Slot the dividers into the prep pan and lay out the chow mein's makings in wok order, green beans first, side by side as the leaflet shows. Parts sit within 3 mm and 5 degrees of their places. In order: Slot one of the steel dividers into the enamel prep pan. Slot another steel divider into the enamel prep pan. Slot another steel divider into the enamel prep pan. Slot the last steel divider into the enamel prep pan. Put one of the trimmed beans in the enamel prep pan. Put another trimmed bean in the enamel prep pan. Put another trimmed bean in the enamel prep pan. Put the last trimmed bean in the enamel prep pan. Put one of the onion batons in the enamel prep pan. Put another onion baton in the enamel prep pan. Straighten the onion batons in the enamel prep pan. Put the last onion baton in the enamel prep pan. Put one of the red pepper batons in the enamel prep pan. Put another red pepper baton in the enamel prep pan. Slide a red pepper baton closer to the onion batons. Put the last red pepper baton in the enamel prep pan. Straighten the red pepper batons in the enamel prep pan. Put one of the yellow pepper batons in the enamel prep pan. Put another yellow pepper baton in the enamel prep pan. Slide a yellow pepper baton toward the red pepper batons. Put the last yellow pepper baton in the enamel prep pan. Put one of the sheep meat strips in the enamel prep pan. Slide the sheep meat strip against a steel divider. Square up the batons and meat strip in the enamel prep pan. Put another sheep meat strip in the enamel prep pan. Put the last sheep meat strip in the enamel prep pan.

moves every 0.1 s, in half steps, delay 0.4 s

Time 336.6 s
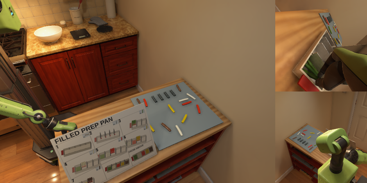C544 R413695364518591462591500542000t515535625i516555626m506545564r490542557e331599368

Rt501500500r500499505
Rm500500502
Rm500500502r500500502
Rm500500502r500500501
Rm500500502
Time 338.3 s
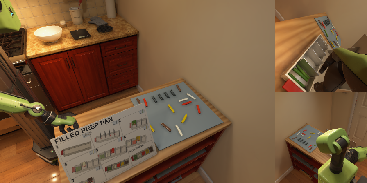C544 R418678365515594468589501545016t515525625i515569626m506543574r490540566e342578357

R557438534514480516500
R552442538520484516500
R544444535525494509500
R539448531530506503500
R537448530532514500500
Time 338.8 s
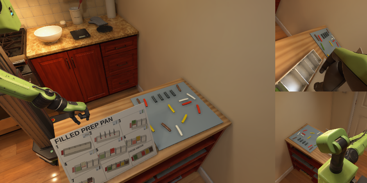C544 R434660375510598482580503559016t515525624i515569626m506543574r490540566e367554359

R539446532530516497500
R540444537528518497500
R540444539528520497500
R541440545526518499500
R543436549522518500500
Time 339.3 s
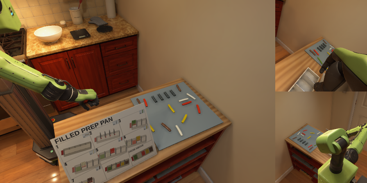C544 R445645385506599509583490555016t515525624i515569626m506543574r490540566e372549361

R544432555512514503500
R543432561501508506500
R543432567495504509500
R541434569493502511500
R537440566493502511500
